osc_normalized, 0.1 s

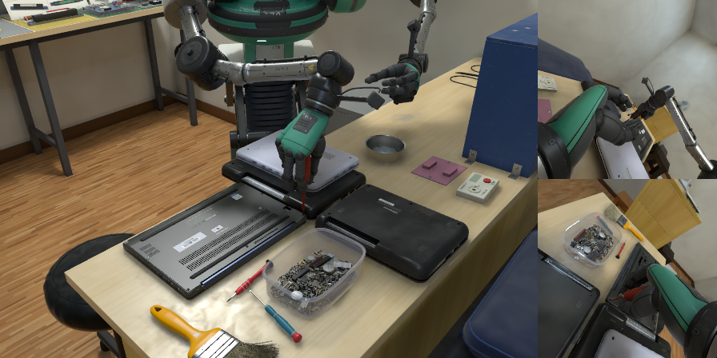R 582 6 96, -7 0 -100, 67 -74 -5, 9, tips 15 33 124, 24 57 124, 6 58 124, -10 43 56, -22 42 51. L 363 211 207, 37 -93 -2, -93 -36 -3, 42, tips 15 -18 124, 23 -75 126, 6 -75 125, -10 -40 66, -21 -39 60. Base. Camera 1373 -137 584, -85 8 -51, 11 99 -2

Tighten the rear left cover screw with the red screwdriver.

[0.001, 0.001, 0.010, 0.000, 0.000, 0.000, 0.99, 0.000, 0.000, 0.000, 0.000, 0.000, 0.000, 0.000, 0.000, 0.000, 0.000, 0.000, 0.000, 0.000, 0.000, 0.000, 0.000, 0.000, 0.000, 0.000, 0.000, 0.000, 0.12, 0.000, 0.000, 0.000, 0.000, 0.000, 0.000, 0.000, 0.000, 0.000, 0.000, 0.000, 0.000, 0.000, 0.000, 0.000, 0.000, 0.000, 0.000]
